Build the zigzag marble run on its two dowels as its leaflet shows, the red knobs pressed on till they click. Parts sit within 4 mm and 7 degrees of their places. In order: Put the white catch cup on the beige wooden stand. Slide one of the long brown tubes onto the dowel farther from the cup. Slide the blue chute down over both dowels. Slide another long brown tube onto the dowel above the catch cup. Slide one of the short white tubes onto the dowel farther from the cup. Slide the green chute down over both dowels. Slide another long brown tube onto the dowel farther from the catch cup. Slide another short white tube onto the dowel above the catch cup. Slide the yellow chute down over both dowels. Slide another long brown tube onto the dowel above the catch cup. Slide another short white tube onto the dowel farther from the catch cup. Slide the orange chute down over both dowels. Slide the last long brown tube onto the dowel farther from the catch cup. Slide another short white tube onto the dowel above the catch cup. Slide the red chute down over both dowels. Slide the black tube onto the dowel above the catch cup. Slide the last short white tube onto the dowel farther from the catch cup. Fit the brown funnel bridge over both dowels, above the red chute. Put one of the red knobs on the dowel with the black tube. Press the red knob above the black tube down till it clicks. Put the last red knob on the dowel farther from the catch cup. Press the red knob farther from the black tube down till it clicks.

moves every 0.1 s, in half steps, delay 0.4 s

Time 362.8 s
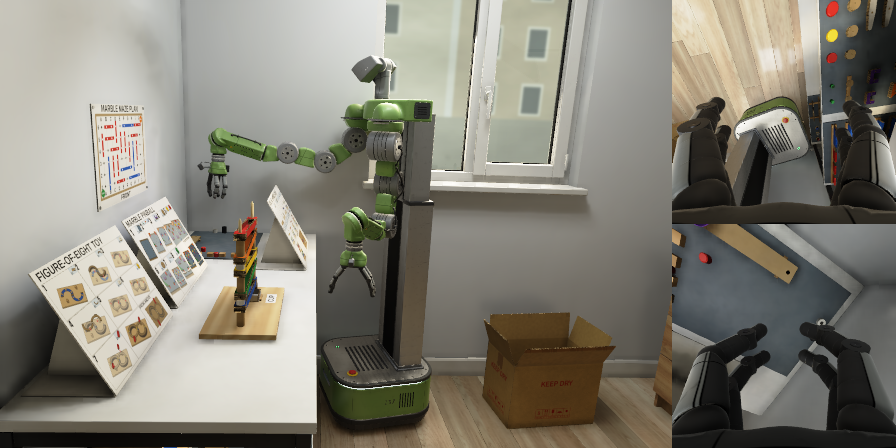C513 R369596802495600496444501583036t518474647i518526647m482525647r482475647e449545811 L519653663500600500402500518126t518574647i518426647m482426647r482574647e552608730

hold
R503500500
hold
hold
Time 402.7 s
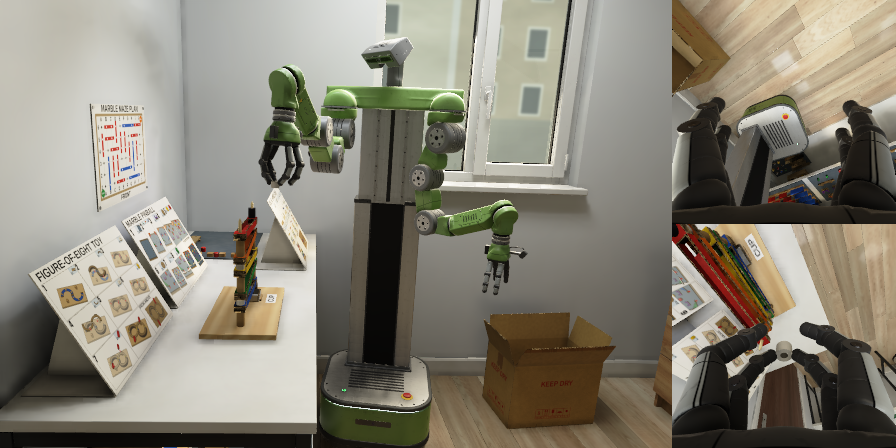C513 R462543575494599488590500456035t518474647i518525646m482516649r482483649e484514650 L644640658500600500447500415126t518574647i518426647m482426647r482574647e594598713

hold
hold
hold
hold
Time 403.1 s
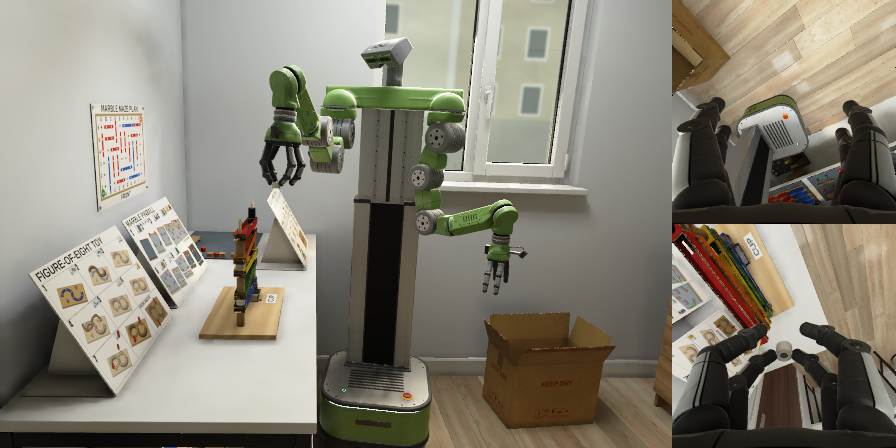C513 R463544574494599488590500456035t518474647i518525646m482516649r482483649e484514650 L644640658500600500448500415126t518574647i518426647m482426647r482574647e594598713

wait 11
R487508502500502500500
R469518501500506500500
R442534496500510500500
R421548493498514499500
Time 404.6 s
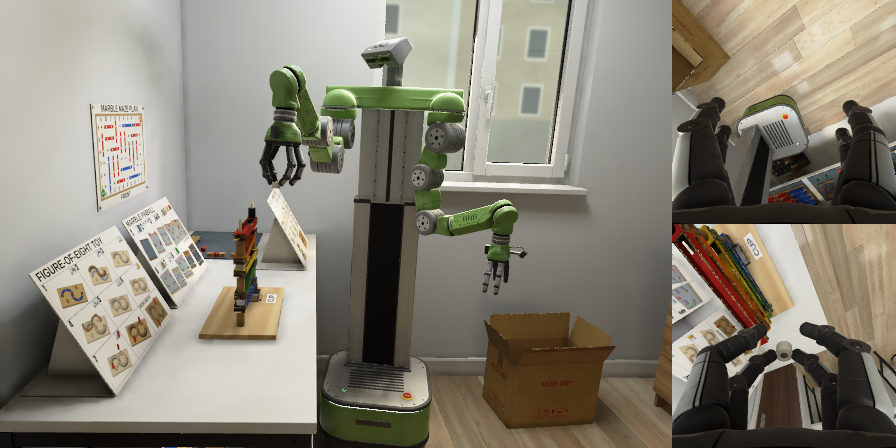C513 R463544574494599488590500456035t518474647i518525646m482516649r482483649e484514650 L644640658500600500448500415126t518574647i518426647m482426647r482574647e594598713

R411556490497514501500
R415552487497512501500
R434536489499510502500
R459520495
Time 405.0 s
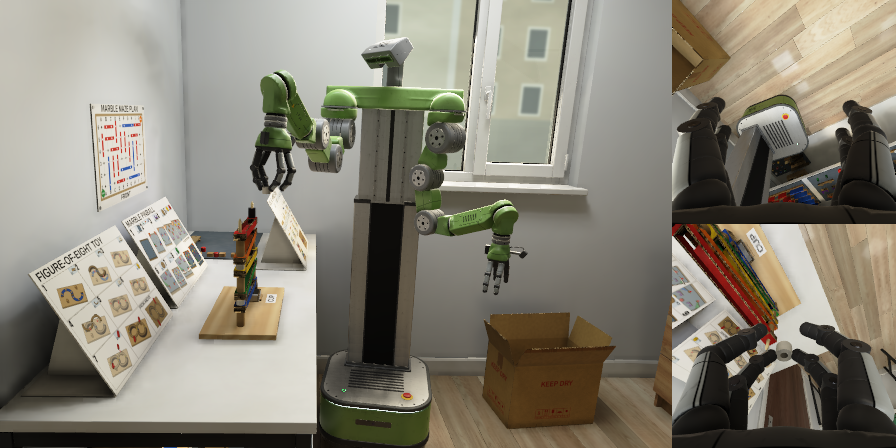C513 R454549573494599489587500451035t518474647i518525646m482516649r482483649e481516649 L645640658500600500448500415126t518574647i518426647m482426647r482574647e594598713

R483508497
R495504501497502501500
R499500502
hold
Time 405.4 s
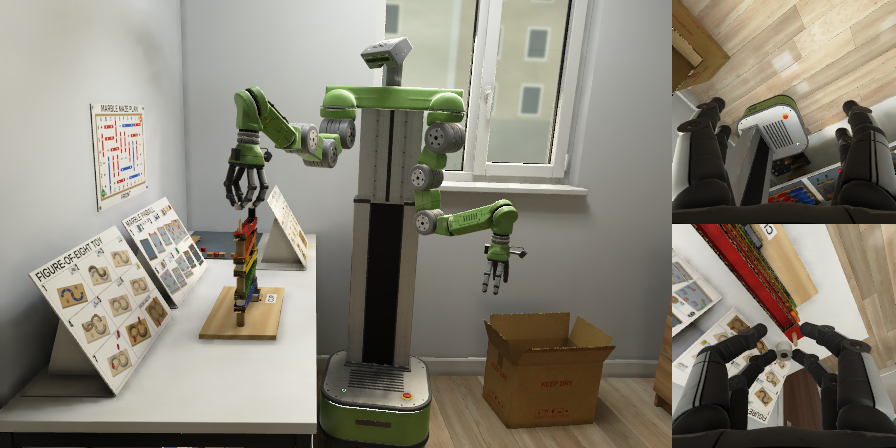C513 R438559571493599489583500444035t518474647i518525646m482516649r482483649e472520646 L644640658500600500448500415126t518574647i518426647m482426647r482574647e594598713

hold
hold
R506498497
R512500491
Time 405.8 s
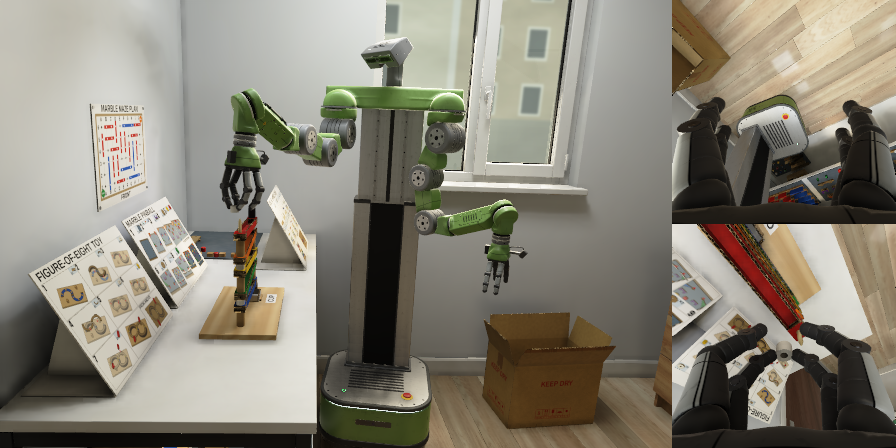C513 R437560570493599488583499444035t518474647i518525646m482516649r482483649e470521645 L644640658500600500448500415126t518574647i518426647m482426647r482574647e594598713

R519502483
R523506481
R518506485
R511506493
hold
